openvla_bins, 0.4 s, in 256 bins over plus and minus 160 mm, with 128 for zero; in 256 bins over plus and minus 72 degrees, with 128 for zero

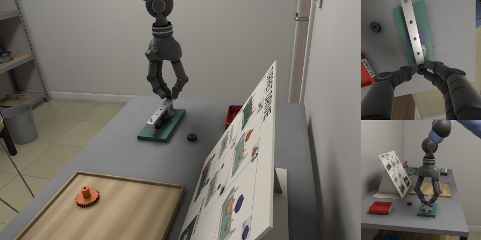R -35 -90 959, 8 88 47, -82 -21 53, 14, tips 0 -20 177, 15 16 177, -15 18 178. Base. Camera 1282, -8 -87 -48

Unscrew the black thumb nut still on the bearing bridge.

129 127 129 122 59 91 0 128 128 128 128 128 128 128 128 128 128 128 128
